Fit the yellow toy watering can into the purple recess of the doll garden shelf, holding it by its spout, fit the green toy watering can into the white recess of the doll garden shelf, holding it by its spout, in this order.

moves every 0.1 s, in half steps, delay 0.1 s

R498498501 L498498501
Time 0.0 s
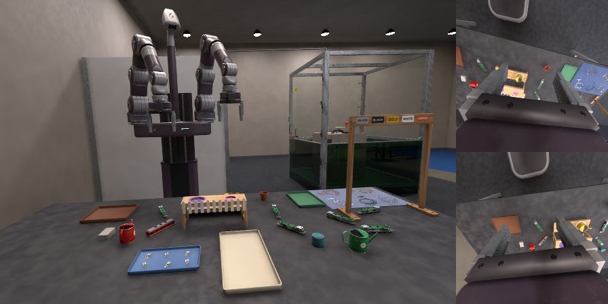C508 R427511501500600499599500513094e398403539 L506502515500600500599500513094e481398559

B501502499
B502508495
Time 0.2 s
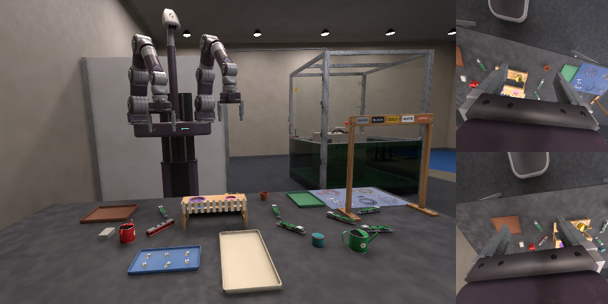C508 R427511501500600499599500513094e398403539 L506502515499600501599500513094e481398559

L499498503 B504516490
B507525484
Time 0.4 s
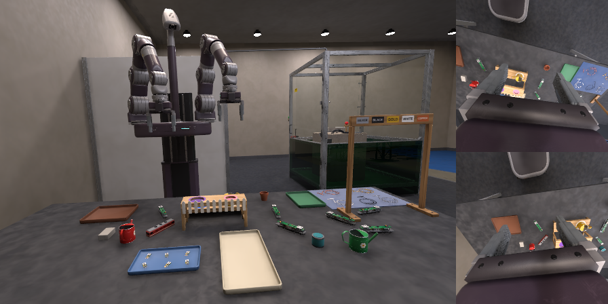C508 R428511501500600499599500512094e399403539 L506501514500600501599500512094e482398559

B509533480
B511541475
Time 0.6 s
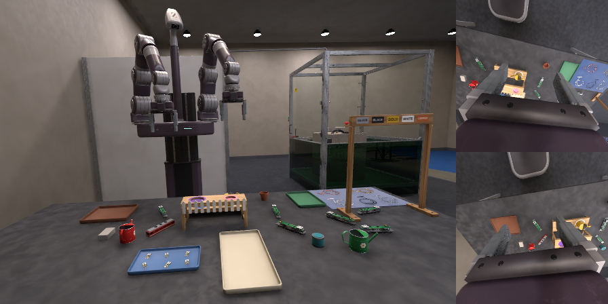C508 R431511500501600499600500510094e403403539 L510501511500600500600500509094e486398557

B513548471
B516554467
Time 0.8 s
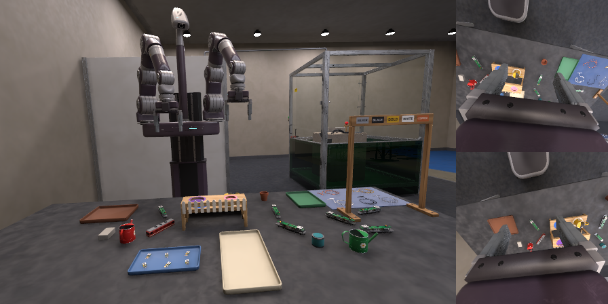C508 R439511498500600499600500505094e414403538 L518501505500600501600500504094e498398551

R503500501 B517558464
B519563461
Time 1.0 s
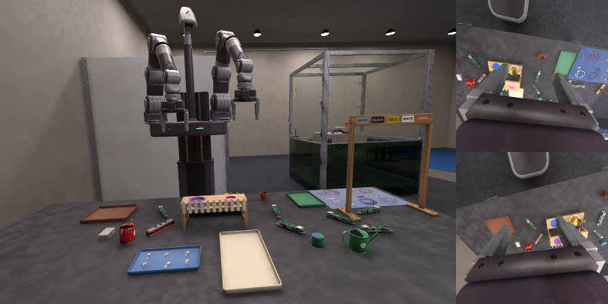C508 R447511495500600499600500500094e423403537 L526501498500600501600500499094e508398545

B520567458
B520568458
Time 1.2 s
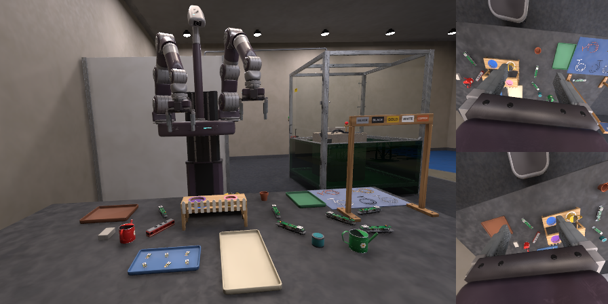C508 R456511491500600499600500494094e435403534 L535501490500600501600500493094e520398538

L500500500 B520570457
B521572456
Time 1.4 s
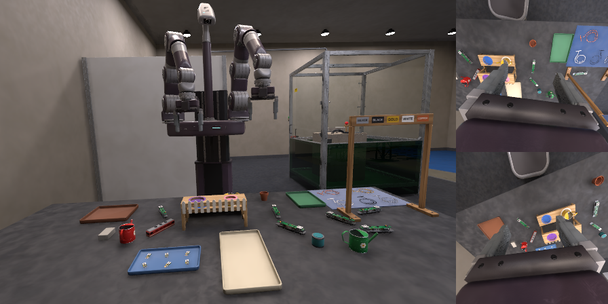C508 R465511487500600499599500487094e446403531 L544502481500600501599500487094e531398530

B521571456
B521570457
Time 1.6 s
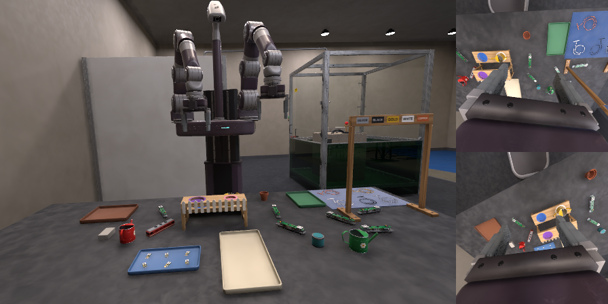C508 R473511482500600499598500481094e458403527 L552502471500600501598500481094e543398520

B520566459
B519563461
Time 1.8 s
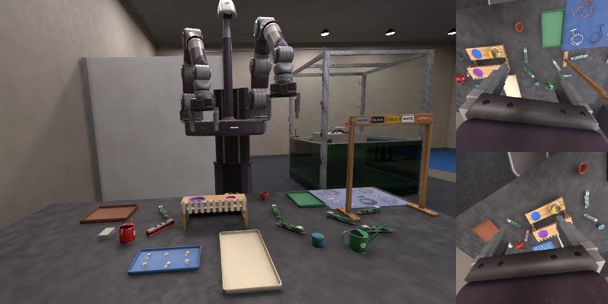C508 R482511477500600499597500475094e468403523 L559502460500600501597501475094e553398511

B517557464
B515553467
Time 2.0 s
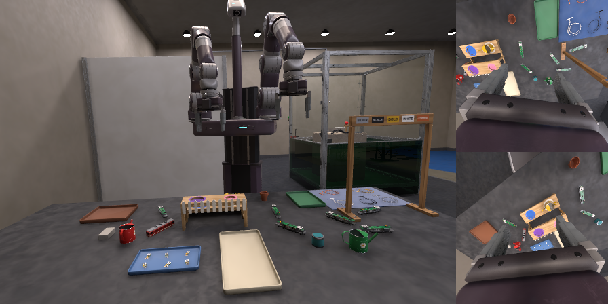C508 R488511471500600500595500470094e477403519 L565502451500600501595501470094e561398502

B513546471
B511539476
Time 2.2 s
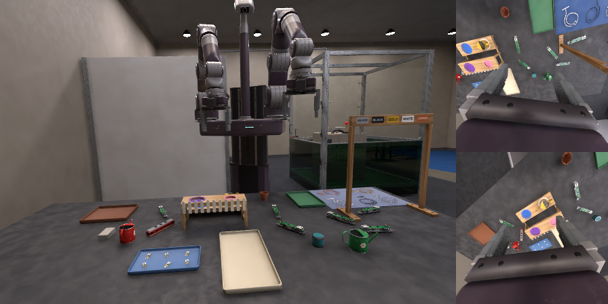C508 R493511467500600500594500466094e484403515 L569502444500600501594501466094e567398495

B509531481
R496498505 B506524486
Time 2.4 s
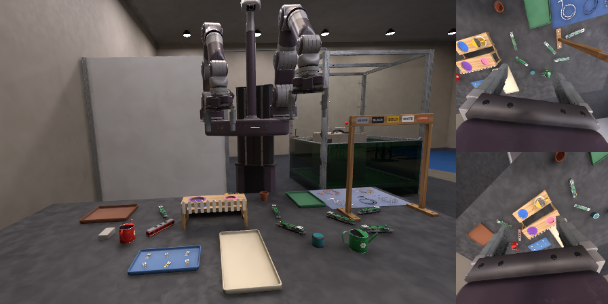C508 R497511464500600500593500463094e489403512 L572502438500600501593501463094e571398489

B504515491
B502507495
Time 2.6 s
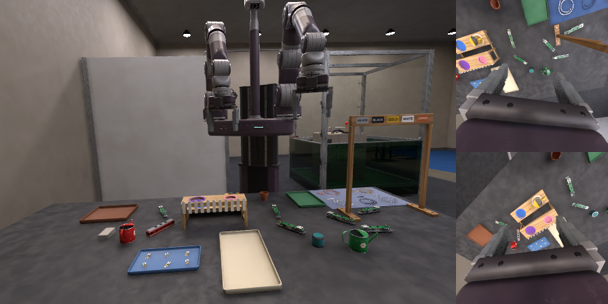C508 R498511462500600500592500462094e492403511 L573502435500600501592501461094e574398487

hold
hold
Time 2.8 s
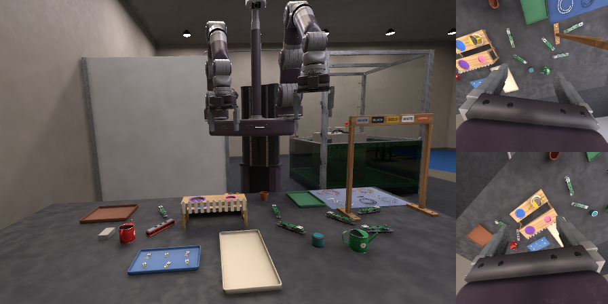C508 R499511462500600500592500461094e492403510 L573502435500600501592501461094e574398486

hold
hold
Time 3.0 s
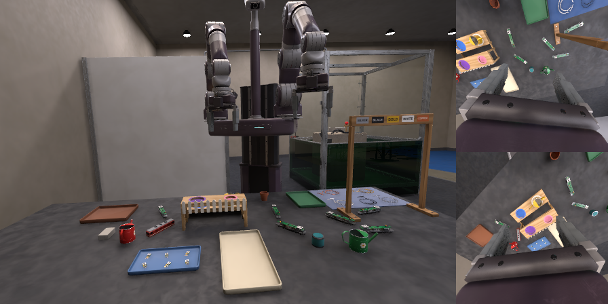C508 R498511463500600499592500461094e492403510 L572502436500600501592500461094e574398486

hold
hold
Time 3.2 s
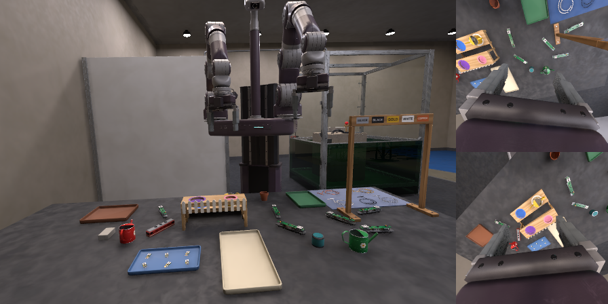C508 R498511463500600499592500461094e492403510 L573502435500600501592500461094e574398486

hold
hold
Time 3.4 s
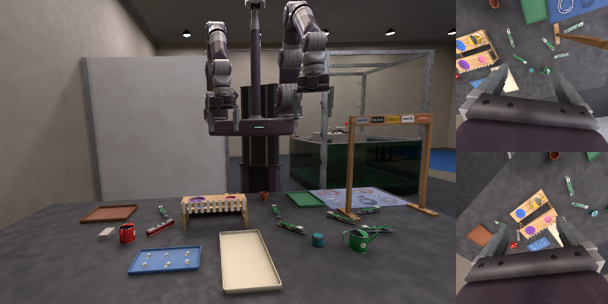C508 R498511462500600500592500461094e492403510 L573502435500600501592501461094e574398486

R497510502500504500491
R496526500502510499481
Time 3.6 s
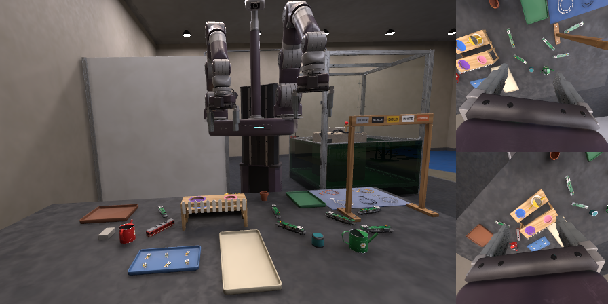C508 R498511462500600499592500461092e492403510 L573502435500600501592500461094e574398486

R492548495502520499500
R489568493500532500491
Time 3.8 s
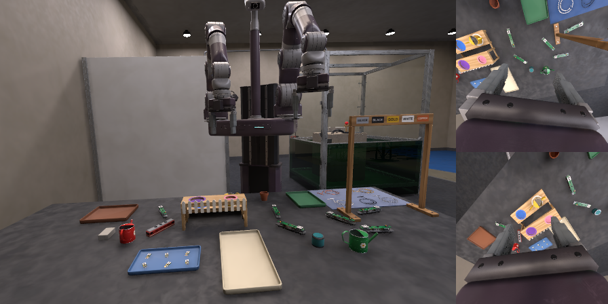C508 R498516462500600500589500455075e492406506 L573502435500600501592500461094e574398486

R485582491498544501500
R485586491498552501490
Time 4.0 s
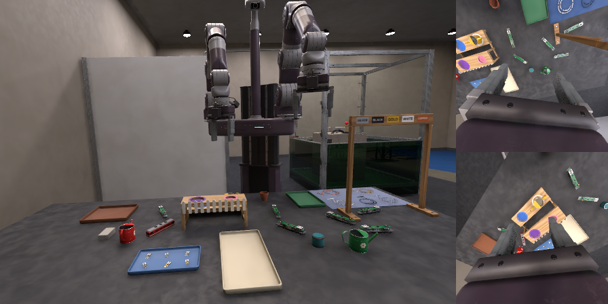C508 R497522461500600501584500446066e492408503 L573502435500600501592500461094e574398486

R486586492498558501500
R486584492498560501491
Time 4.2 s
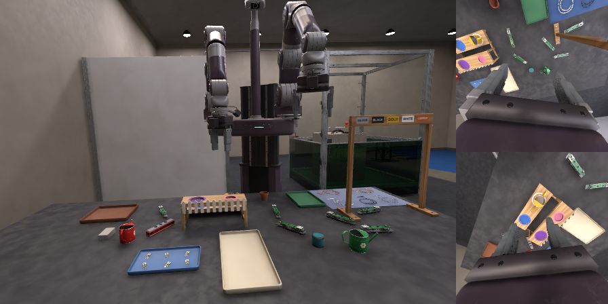C508 R495534459500600501568501426056e492416493 L573502435500600501592500461094e574398486

R485584491498560501500
R485586491498560501490
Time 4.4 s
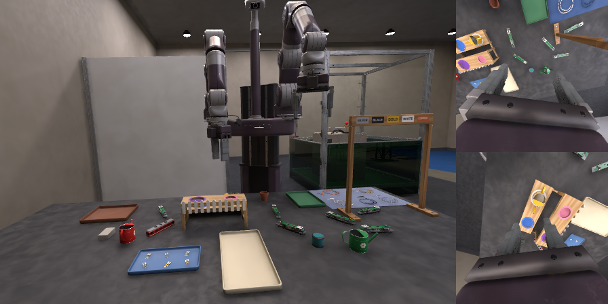C508 R493543458500600501551501414047e491423487 L573502435500600501592500461094e574398486

R486588492498558501500
R488588491497556499491
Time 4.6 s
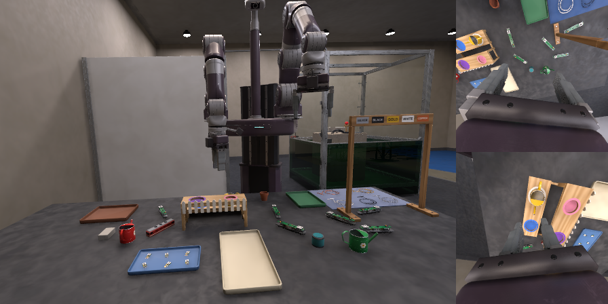C508 R492552457500600501532501405037e491430482 L573502435500600501592500461094e574398486

R490580495497544499500
R491566496498532501500
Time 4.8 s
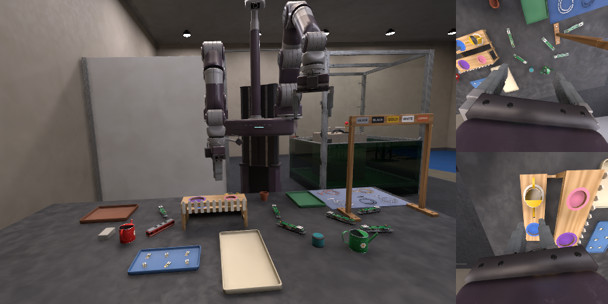C508 R491561456500600501515501401028e490438478 L573502435500600501592500461094e574398486

R495550499498518501500
R498532501498508501500
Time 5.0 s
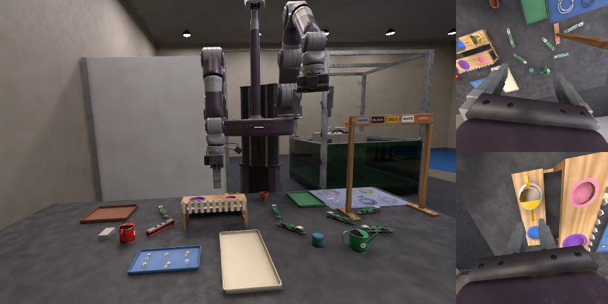C508 R490567455500600501507501400028e489443475 L573502435500600501592500461094e574398486

R499518503
R498508501
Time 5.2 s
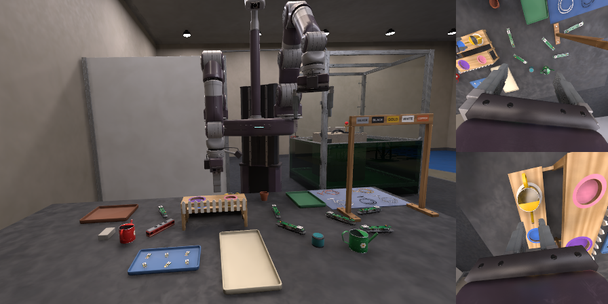C508 R490569455500600501506501400028e490444475 L573502435500600501592500461094e574398486

R498502501497500499500
R499500503
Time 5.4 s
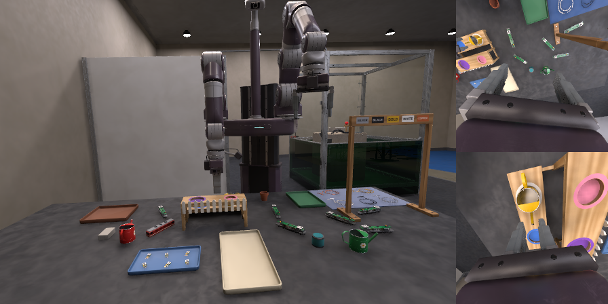C508 R490570455500600500506500400028e489446474 L573502435500600501592500461094e574398486

hold
hold
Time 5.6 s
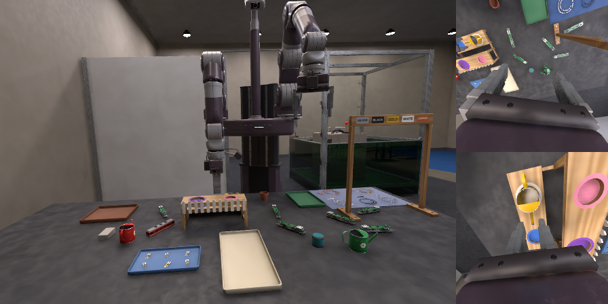C508 R490570455500600500506500400028e489446475 L573502435500600501592500461094e574398486

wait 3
R499498503
hold
hold
R499498503
hold
R499502503
R501508502
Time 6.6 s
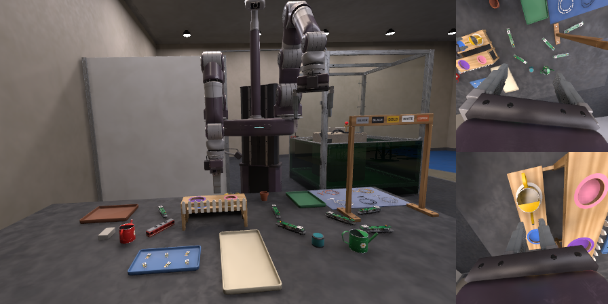C508 R490570455500600500506500400028e489446475 L573502435500600501592500461094e574398486

R501518502502500499500
R501530502
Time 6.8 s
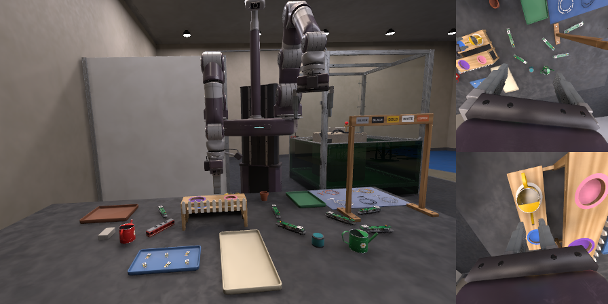C508 R490571455500600500506500400028e490447474 L573502435500600501592500461094e574398486

R501536502500502500500
R501534502
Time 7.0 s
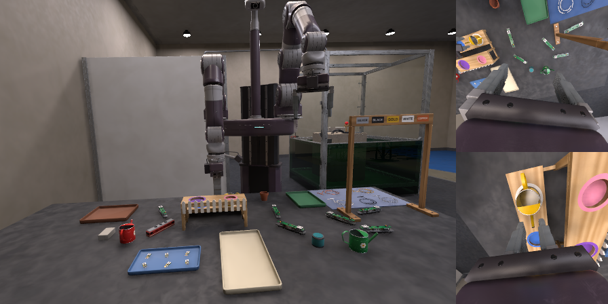C508 R491574455500600501506501400028e490449473 L573502435500600501592500461094e574398486

R501526502
R499516503
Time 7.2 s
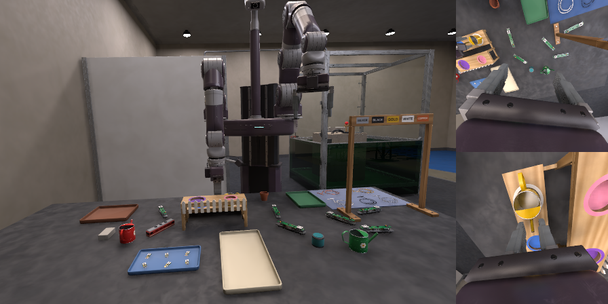C508 R491578455500600501505501400028e490454472 L573502435500600501592500461094e574398486

hold
hold
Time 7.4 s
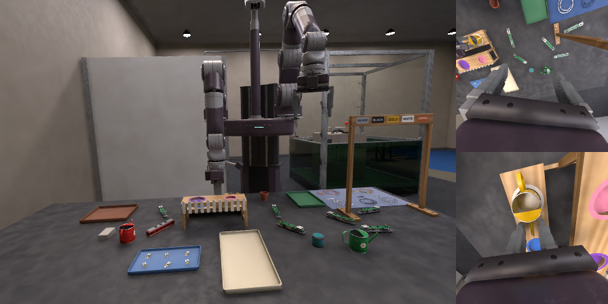C508 R491580455500600501505501400028e490455472 L573502435500600501592500461094e574398486

R499500503
R499500503500500500485
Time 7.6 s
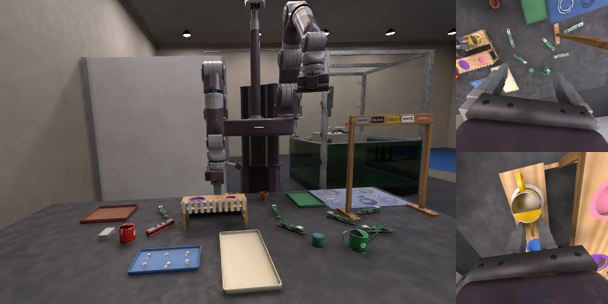C508 R491580455500600501505500400028e490455472 L573502435500600501592500461094e574398486

hold
hold
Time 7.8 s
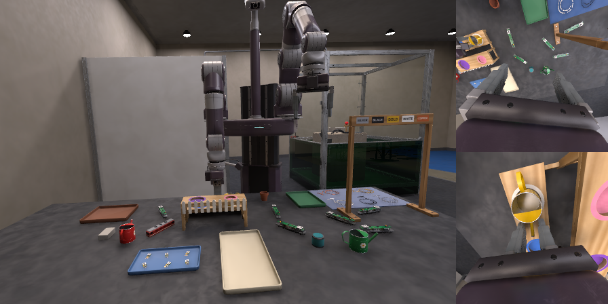C508 R491580455500600501505501400013e490455472 L573502435500600501592500461094e574398486

hold
R499498503500500500487
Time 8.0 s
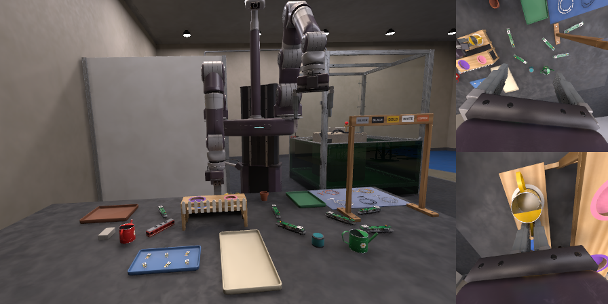C508 R491580455500600501505501400013e490455472 L573502435500600501592500461094e574398486

hold
hold
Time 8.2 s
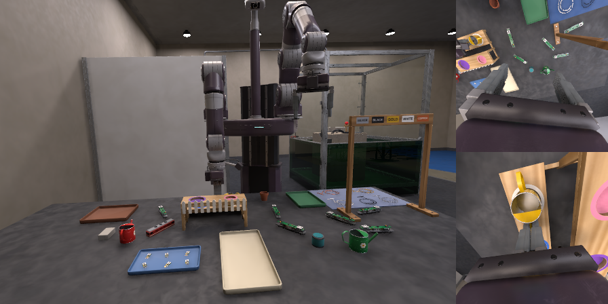C508 R491580455500600501505501400005e490455472 L573502435500600501592500461094e574398486

hold
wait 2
R498488501
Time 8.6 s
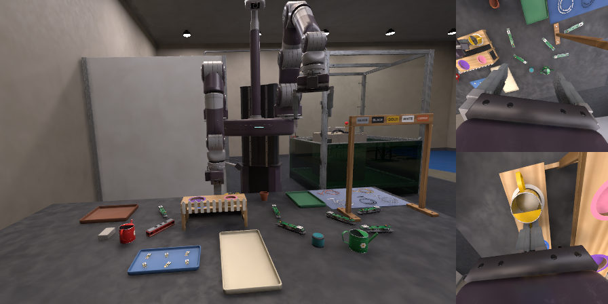C508 R491580455500600501505501400005e490455472 L573502435500600501592500461094e574398486

R498476501
R497454499497500499500
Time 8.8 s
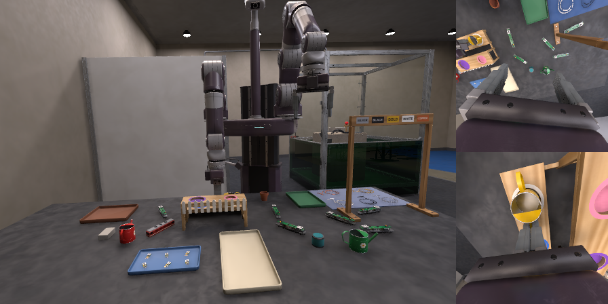C508 R491579455500600501505501400005e490454472 L573502435500600501592501461094e574398486

R496434498500504500500
R491420494500508500500
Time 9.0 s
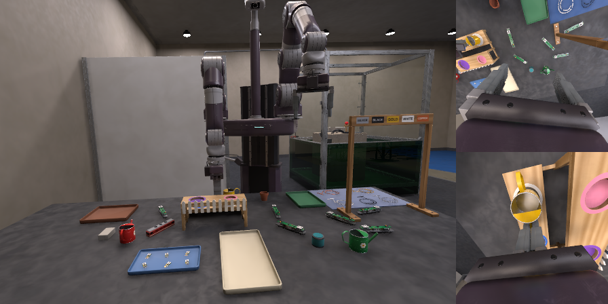C508 R490571455500600500505500400005e489447474 L573502435500600501592501461094e574398486

R486418492500510500500
R486436492500510500500
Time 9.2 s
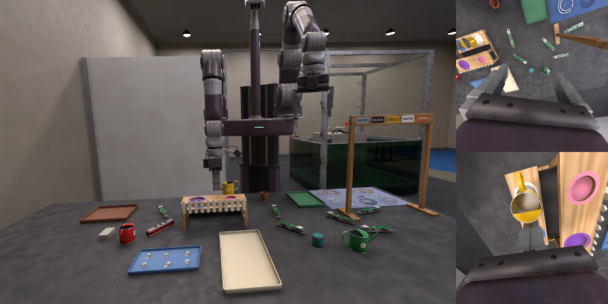C508 R489563454500600499501499400005e488440477 L573502435500600501592501461094e574398486

R490458495
R496480498
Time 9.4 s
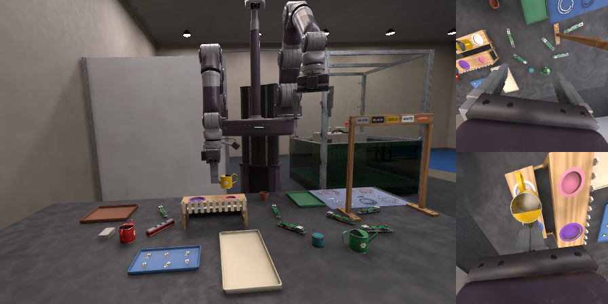C508 R488559453500600499498499400005e488437478 L573502435500600501592501461094e574398486

R498492501500502500500
hold
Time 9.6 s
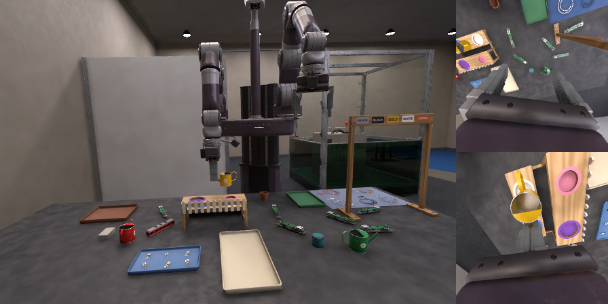C508 R488557453500600500498500400005e487436479 L573502435500600501592500461094e574398486

hold
R491498496502500499500
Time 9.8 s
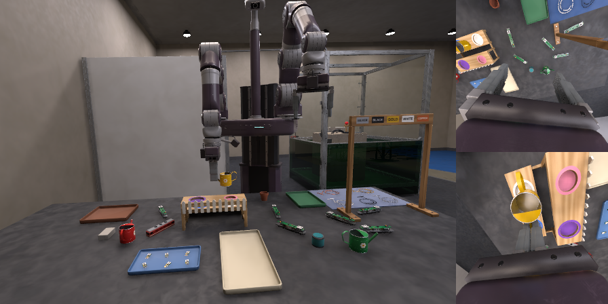C508 R488557453500600500497500400005e487435479 L573502435500600501592500461094e574398486

R480498486502502499500
R462498472500506500500
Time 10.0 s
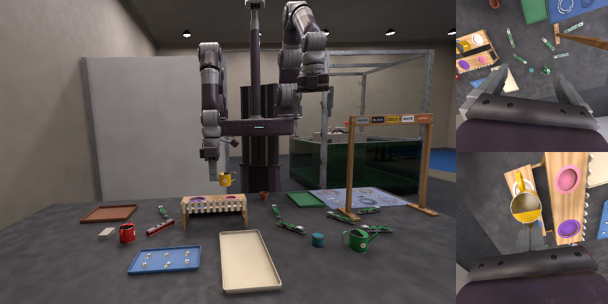C508 R486557451501600501497501400005e486436478 L573502435500600501592501461094e574398486

R445498461500510500500
R426498444500516500500
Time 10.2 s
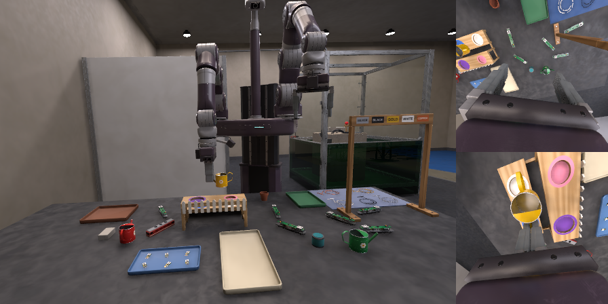C508 R482557448501600501495501400005e484437478 L573502435500600501592501461094e574398486

R416500436498520501500
R420502441498518501500
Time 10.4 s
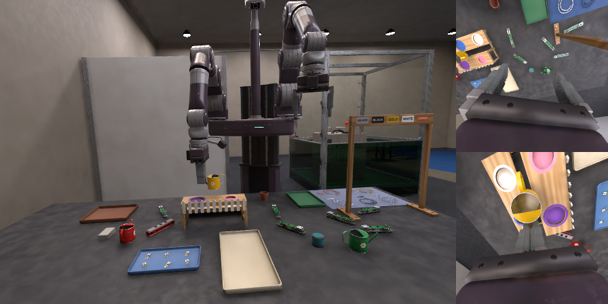C508 R472557440501600501487501401005e477441476 L573502435500600501592501461094e574398486

R434502454498512501500
R458506469498506501500
